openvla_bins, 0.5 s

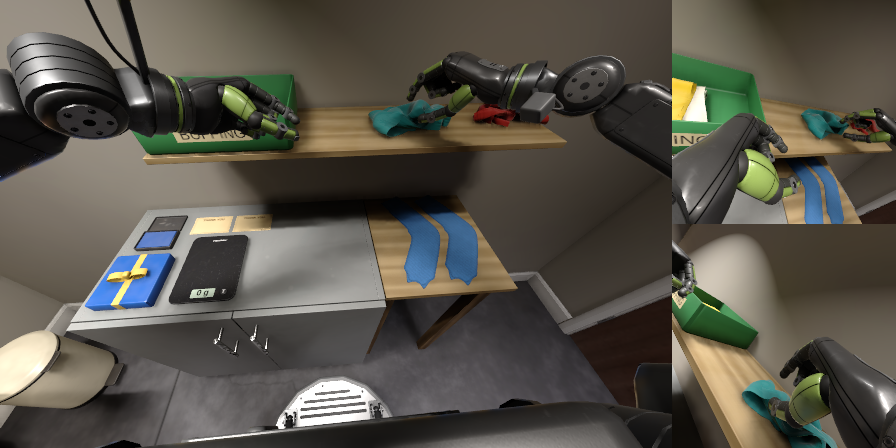R 161 -229 435, -53 15 83, -53 -83 -19, 17, tips 15 24 124, 15 69 125, 6 43 74, -10 40 66, -21 39 59. L -70 -153 347, 86 28 43, 9 75 -66, 20, tips 15 -23 124, 15 -72 126, 6 -44 74, -10 -40 66, -21 -39 60. Base. Camera 1381, 0 -67 -74

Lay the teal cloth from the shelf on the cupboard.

121 134 143 142 102 116 44 128 128 128 128 128 128 128 128 128 128 128 128 128 128 128 128 128 128 128 128 128 54 128 128 128 128 128 128 128 128 128 128 128 128 128 128 128 128 128 128
